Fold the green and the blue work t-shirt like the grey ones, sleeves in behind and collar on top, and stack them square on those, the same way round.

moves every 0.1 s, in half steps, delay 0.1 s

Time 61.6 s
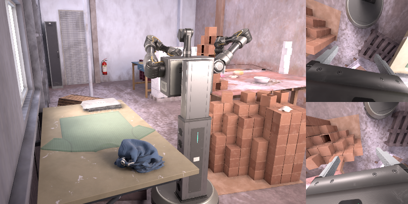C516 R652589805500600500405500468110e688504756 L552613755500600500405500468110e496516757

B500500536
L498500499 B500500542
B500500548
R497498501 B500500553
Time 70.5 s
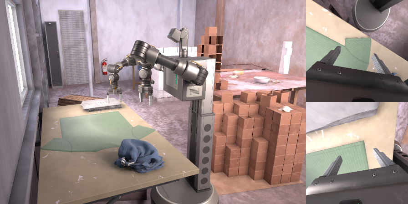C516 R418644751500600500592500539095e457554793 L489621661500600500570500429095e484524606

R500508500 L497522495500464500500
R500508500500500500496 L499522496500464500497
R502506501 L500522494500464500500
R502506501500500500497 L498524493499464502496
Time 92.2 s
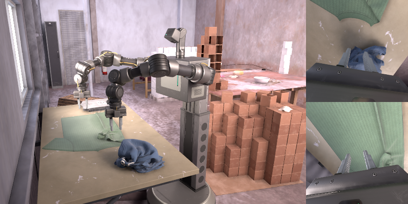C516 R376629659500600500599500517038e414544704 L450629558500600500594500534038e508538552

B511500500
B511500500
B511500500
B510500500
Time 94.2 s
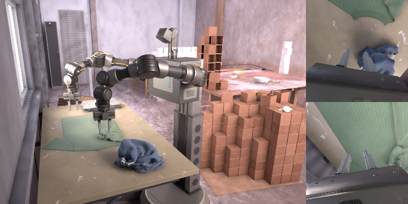C516 R363629649500600500599500517038e401544694 L437629549500600500594500534038e496538543

hold
hold
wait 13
L500470500
L500442500
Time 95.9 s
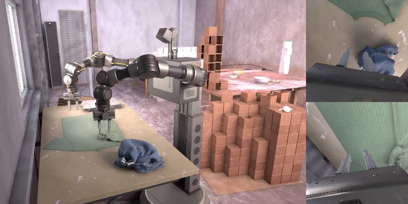C516 R363629649500600500599500517038e401544694 L437628549500600500594500534038e496537543

L502430501
L502436501
L500460500
L500486500
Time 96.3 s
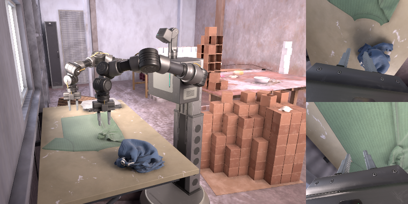C516 R363629650500600500599500517038e401544694 L437614549499600500594500534038e498529545

hold
hold
hold
hold
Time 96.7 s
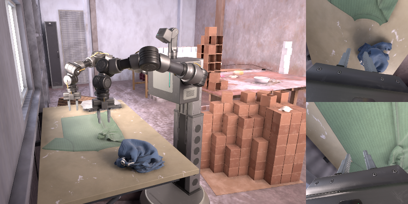C516 R363629649500600500599500517038e401544694 L437614549500600500594500534038e498529545

L499502502
hold
hold
hold
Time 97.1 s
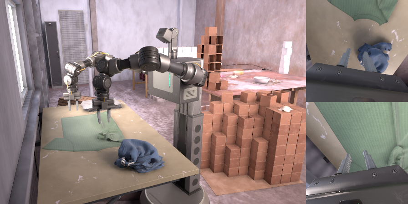C516 R363629649500600500599500517038e401544694 L437614549500600500594500534038e498529545

hold
B500500501
B500500503
hold
hold
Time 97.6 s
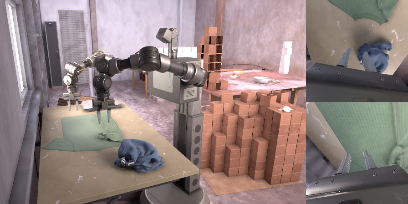C516 R363629648500600500598500517038e401544694 L437614548500600500594500534038e498529545

hold
hold
hold
hold
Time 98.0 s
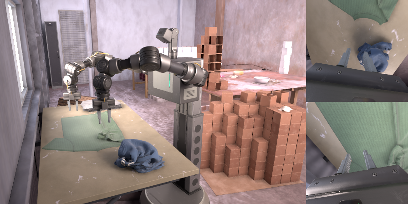C516 R363629648500600500598500518038e401544694 L438614548500600500594500534038e498529545

hold
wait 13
B492500500
B478500500
B468500499
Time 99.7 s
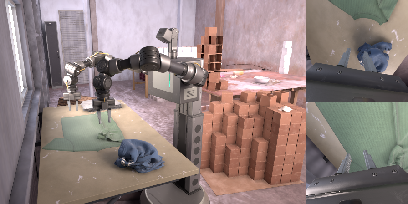C516 R364629649500600501598500517038e404544696 L438615549500600501594500534038e502529547

B469500499
B480500500
B494500506
B501500519
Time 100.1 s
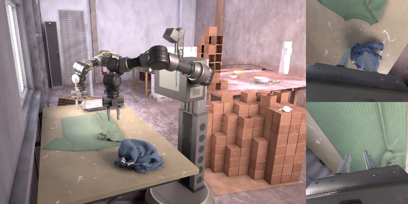C516 R375627658499600499598502517038e412544701 L450612558499600500594501534038e510529552

R485514487 B502500537
R501500492 L503502492 B501500552
B500500560
R514488502 L516492503 B499500561
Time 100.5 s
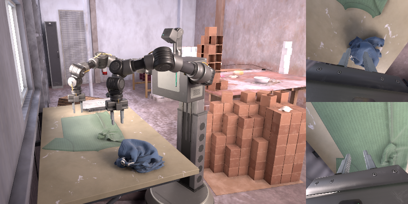C516 R375630633500600500596500529038e408544679 L462614543500600500589500546038e527529546

B499500554
B500500541
B501500525
R496502505 L495500503 B503500509
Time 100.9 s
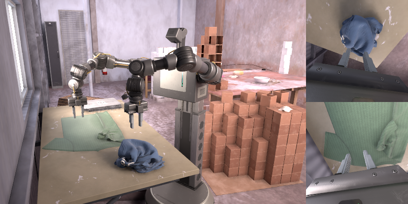C516 R384629606499600500590500543038e408544660 L483614530499600500581500558038e543529543

L498496506 B511500500
R501498504 B525500499
B539500500
B552501509
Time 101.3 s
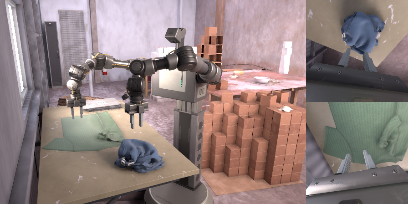C516 R380628607499600500591501541038e404544661 L477613528499600500582501557038e533529538

B564502525
R500502481 B565502523
R501506477 B551500501
B538500495
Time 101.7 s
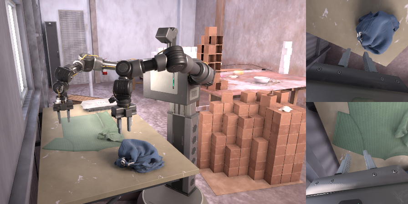C516 R365630578500600501589500545038e387544632 L465615504500600501580499560038e523529517

B523500495
B509500495
hold
R542480537
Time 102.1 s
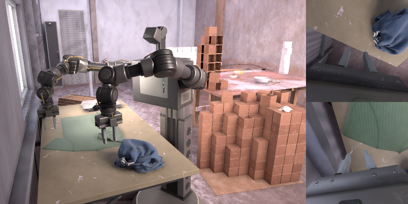C516 R351630570499600500591501541038e380541639 L452615492499600501580500560038e524525509

R584496540 L561506564
R616520538512470489500 L569530592506520483500
R634542529518458485500 L569554609509528473500
R613548510518460485500 L549562588511530474500
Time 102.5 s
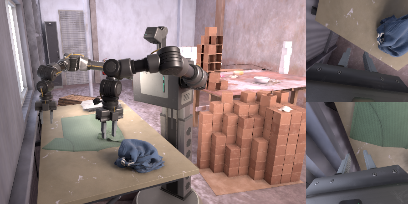C516 R354624576496600496593505537038e380541639 L458609495494600497576506564038e525525509

R541538484 L508548520509514484500
R450524454503508497500 L457522438504492499500
R430520458500516500500 L451516431501488504500
R480526472506498496500 L476526471504500495500 B500500500
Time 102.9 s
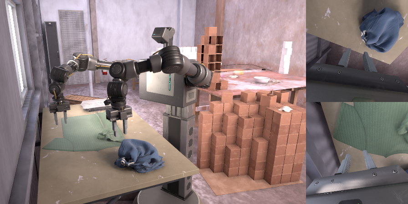C516 R362630575501600502588498547038e383544629 L460615500502600502582497558038e518529512

R514508496503492497500 L500508506 B498500495
R518494510 L511494516499504502500 B498500486
R510484516 B499500474
R503494511 L505496510 B499500462
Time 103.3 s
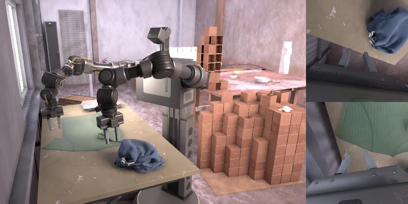C516 R360632577503600504588496546038e384545631 L455617501504600503584495554038e511530514

B499500452
L483514488 B501500444
R489512494500500500500 B501500437
B501500431
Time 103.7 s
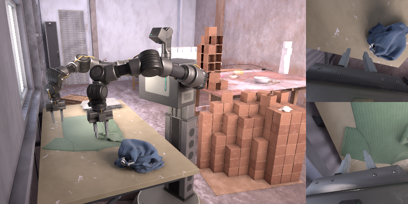C516 R352632604504600504595495532038e386546654 L434618514504600503591495540038e489532521

R507490511 B500500426
L506492508 B499500424
B500500423
B500500424
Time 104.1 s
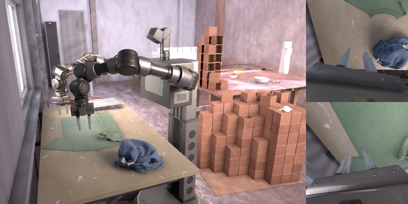C516 R350631647503600502599497510038e393546688 L409617541504600501598496518038e463532534

B500500427
B500500432
L506496502 B501500439
R503498499 B500500447
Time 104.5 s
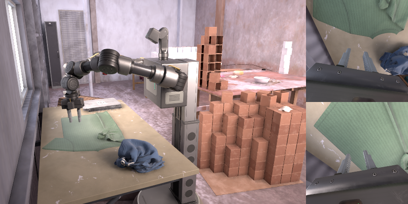C516 R356632686504600501599496488038e407546716 L391617569505600500600495497038e443532550

B500500456
R499500496 B500500467
R499498496 L501500496 B500500478
B500500489
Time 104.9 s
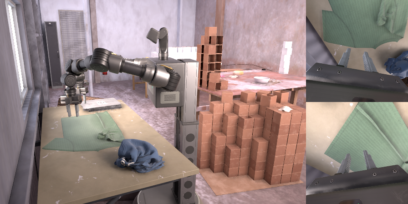C516 R363632707504600501597496476038e416546729 L383617587505600500599495484038e434532560

R499498496 L502498494
hold
hold
hold
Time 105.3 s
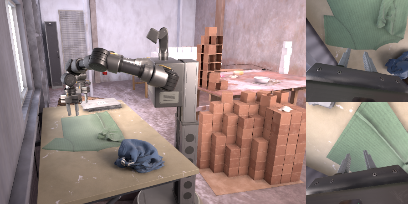C516 R363632708504600501597496475038e416546729 L383617588505600500598495483038e433532560

hold
R502500501
hold
hold
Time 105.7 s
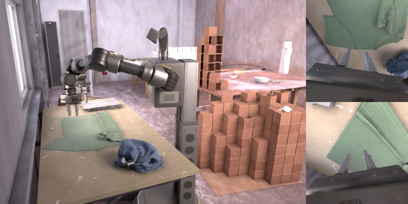C516 R363632709504600501597496475038e416546729 L383617588505600500598495483038e434532560

hold
L522520518500490500503
L542540533499480502505
L549548537499476502500
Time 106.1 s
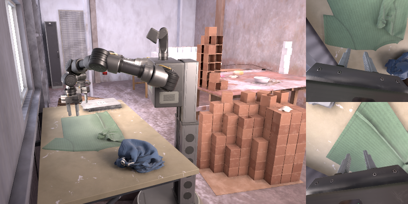C516 R363632709504600501597496475038e416546729 L386620591505600500599495489038e433534557

L547546537499474502500
L548548539501474503500
L550548540501476503503
L548548539499476502500
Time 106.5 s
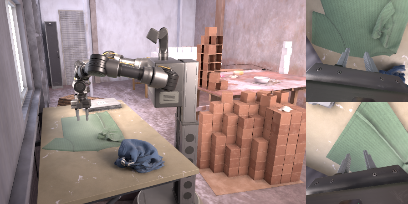C516 R363632708504600501597496475038e416546729 L396631599502600500600498508046e432541555

L546546538499476502500
L548546539499476502500
L549548537499474502504
L548548539501474503500
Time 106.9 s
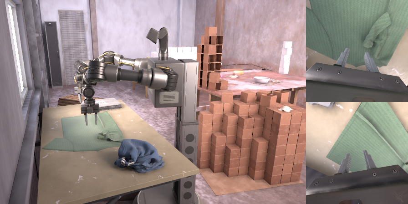C516 R363632708504600501597496475038e416546729 L407641607501600500597499526051e430550557

L547544537502478501500
L529526522500486500500
hold
L500500500
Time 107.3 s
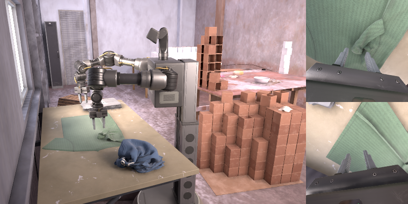C516 R363632709504600501597496475038e416546729 L415649614500600500592500539050e429555560

hold
hold
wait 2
L498500499
hold
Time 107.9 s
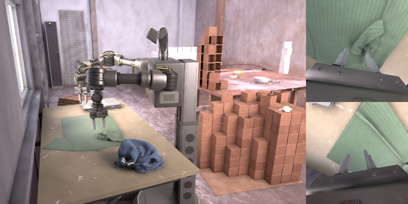C516 R363632709504600501597496475038e416546729 L414649614500600500592500539050e429555560

hold
hold
L506512496
L507524492500500500503
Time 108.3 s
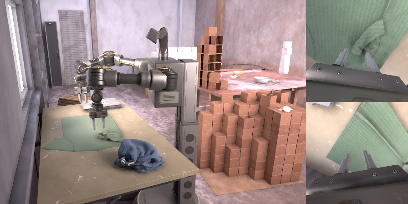C516 R363632709504600501597496475038e416546729 L414650613500600500592500539050e429556560

L508530490
L509532490500500500505
L509532490
L507530492500502500500
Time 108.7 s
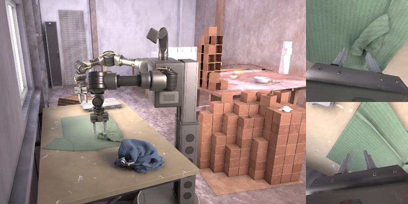C516 R363632708504600501597496475038e416546729 L416657611500600500592500539055e429561558

L504532495
L501532498
L502520501
L500506500
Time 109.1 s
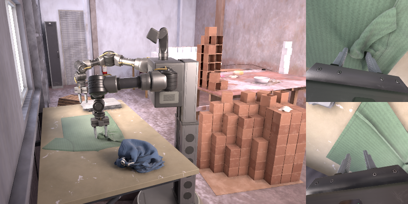C516 R363632708504600501597496475038e416546729 L417663611500600500592500538055e429565558

hold
L501500498500500500485
hold
hold
hold
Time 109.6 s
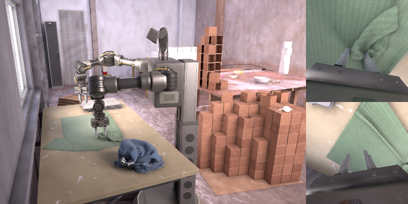C516 R363632708504600501597496475038e416546729 L417663610500600500592500538040e429565558

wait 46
L500500500500500500490
L500500500500500500490
L502498501500500500490
L502498501500500500490
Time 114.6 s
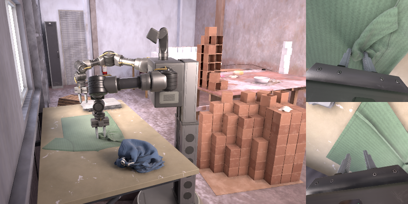C516 R363632708504600501597496475038e416546729 L417663610500600500592500538030e429565558

L500500500
hold
L500500500
hold
L500500500500500500490
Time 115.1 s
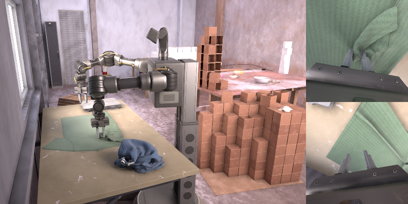C516 R363632708504600501597496475038e416546729 L417663611500600500592500538025e429565558

L500500500500500500490
L500500500500500500495
hold
L500500500500500500495
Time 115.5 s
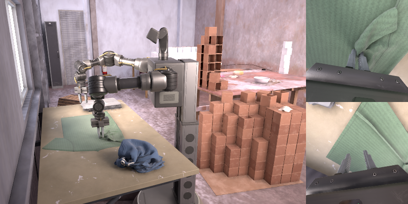C516 R363632708504600501597496475038e416546729 L417663611500600500592500538010e429565558

L500500500500500500495
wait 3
L503498499500500500490
hold
L500500500
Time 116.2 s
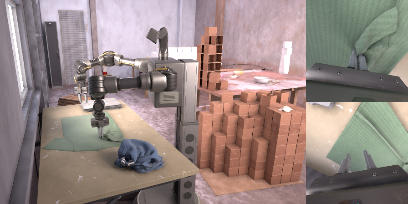C516 R363632709504600501597496475038e416546729 L417663610500600500592500538005e429565558

hold
hold
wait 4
L496490499
L491480497
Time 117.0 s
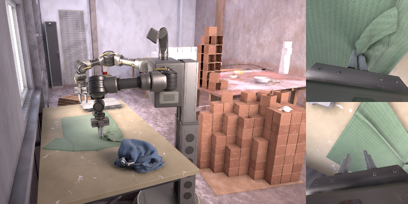C516 R363632708504600501597496475038e416546729 L417663611500600500592500538004e429565558

L489474496502498501500
L491476495
L489484494503500492500
L485492493505500485500
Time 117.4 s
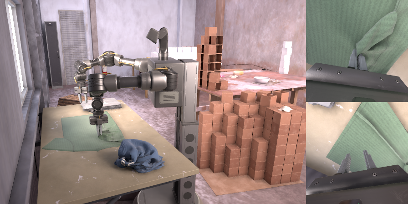C516 R363632708504600501597496475038e416546729 L415658610500600501592499539004e429562557

L481494494506500483500
L481496494508500484500
L482494492508500484500
L484494492508500482500
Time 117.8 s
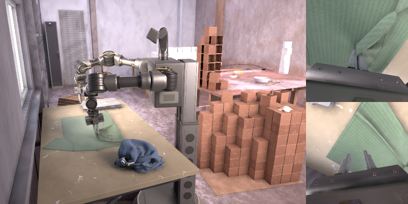C516 R363632709504600501597496475038e416546729 L410657608513599506591486539004e429562556

L485500493508500482500
L485508493508500482500
L485512493508500482500
L485512493506500481500
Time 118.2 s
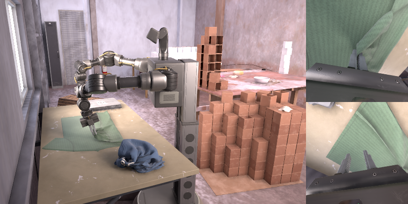C516 R363632709504600501597496475038e416546729 L407657607527596512588471537004e429564560

L485510493506500483500
L485508495508500484500
L491506497
hold
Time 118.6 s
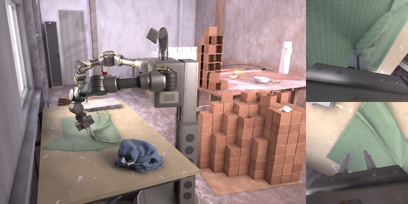C516 R363632709504600501597496475038e416546729 L404659605538591517584458535004e428568570

hold
hold
hold
L500500500501500498500
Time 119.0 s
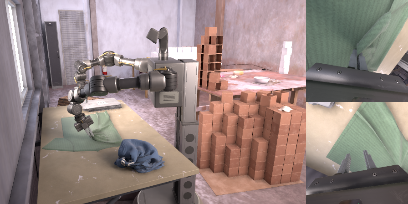C516 R363632708504600501597496475038e416546729 L404659605538591517584458535004e428568569

hold
hold
hold
hold
L511486504499500504500
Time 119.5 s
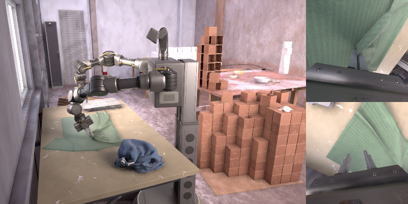C516 R363632708504600501597496475038e416546729 L404659605539591517583458535004e428568570

L521472507497500508500
L523464508496500511500
L523466508496500511500
L522466509495500509500
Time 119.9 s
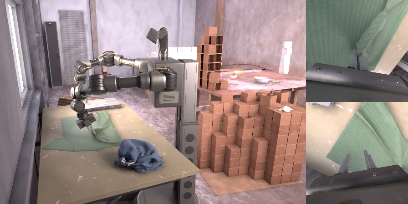C516 R363632708504600501597496475038e416546729 L408654607533593514586464536004e429562560

L522468509496500507500
L522466509497500509500e506462481
L524466510497500509500e504454487
L532470513495500509500e503462491
